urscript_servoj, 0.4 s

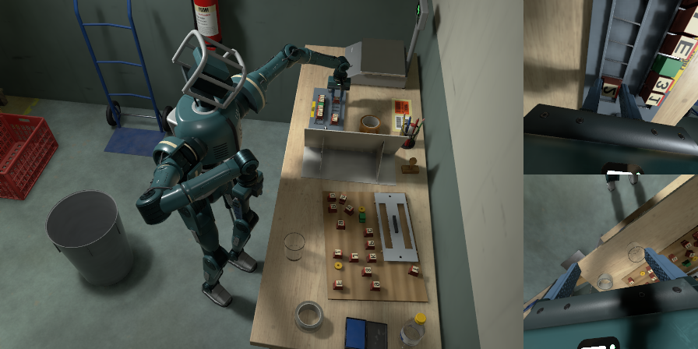R joints 131 53 -103 116 -59 97 -118, 360 -210 346, 0 0 -100, 0 100 0, 110. L joints 36 92 -72 49 117 -66 64, 222 758 46, -1 -1 -100, -92 -40 2, 30. Torso joints 499. Base. Camera 919 -926 1560, -37 53 -76, 83 55 -3
servoj([2.2917, 0.9191, -1.8047, 2.0191, -1.0348, 1.7004, -2.0579]) # right
rq_move(0) # right
servoj([0.6331, 1.6091, -1.2646, 0.8476, 2.0407, -1.1523, 1.1229]) # left
rq_move(186) # left
set_torso([0.499])
set_base([0.000, 0.000, 0.0000])

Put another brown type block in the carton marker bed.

servoj([2.2918, 0.9200, -1.8048, 2.0197, -1.0349, 1.7004, -2.0581]) # right
servoj([0.6393, 1.6262, -1.2539, 0.8651, 2.0299, -1.1656, 1.1320]) # left
rq_move(172) # left
